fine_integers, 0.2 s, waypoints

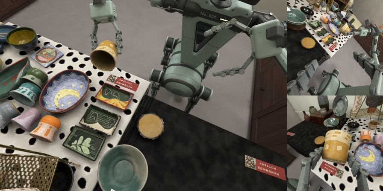R 519 -344 210, 70 40 -59, 30 -91 -28, 76. L 474 -6 303, 12 -77 -63, -52 -59 62, 112. Camera 872 -104 628, -48 -10 -87, -36 93 9
51872,-34425,21047,-24951,-2208,-11507,7555,47362,-616,30274,22189,-5511,4287,11200

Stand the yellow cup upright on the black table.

51811,-29329,22010,-23770,-3561,-11086,6573,48873,-2697,29963,21979,-4072,3170,11199
